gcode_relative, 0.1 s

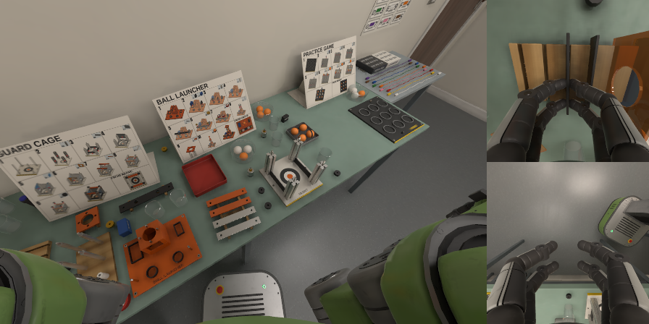R 228 -612 191, 0 0 -100, -47 88 0, 29, tips 19 -23 146, 18 23 147, -18 23 147, -18 -23 147. L 206 723 40, 0 -1 -100, -95 -32 0, 0, tips 18 7 147, 18 -9 147, -18 -8 147, -18 8 147. Base. Camera 104 -4 729, 58 -4 -81, -6 -100 0

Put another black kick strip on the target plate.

T1 G91 G1 X0.0 Y0.0 Z0.0 A0.0 B0.0 C0.0 S29.6
T2 G91 G1 X-0.1 Y-0.2 Z17.6
T2 M100 (thumb) 0.0 -6.4 -4.7
T2 M100 (index) 0.0 6.7 -6.8
T2 M100 (middle) 0.0 7.9 -6.7
T2 M100 (ring) 0.0 -7.4 -6.8
